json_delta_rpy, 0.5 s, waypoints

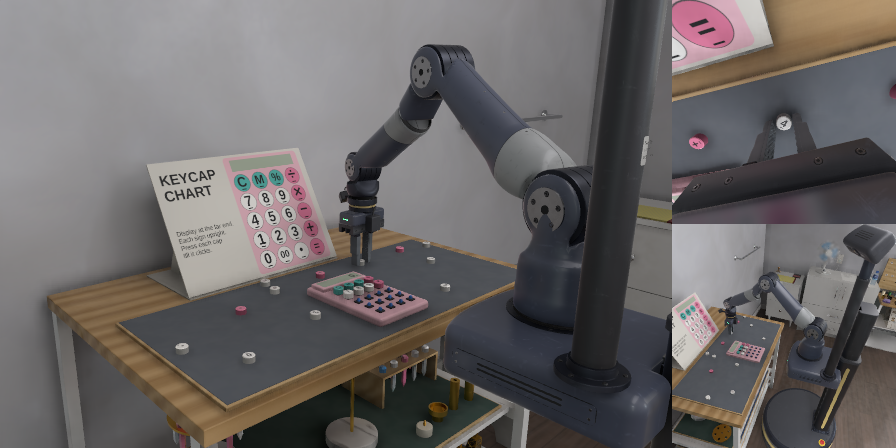R 623 -121 25, 0 0 -100, 6 -100 0, 27. Base. Camera -334 840 474, 71 -65 -26, -67 -74 1

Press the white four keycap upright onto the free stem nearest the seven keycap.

{"arm": {"position": {"x": 0.0, "y": -0.3, "z": 6.3}, "rotation": {"roll": -0.5, "pitch": -0.1, "yaw": 0.0}, "grip": 0.00}}
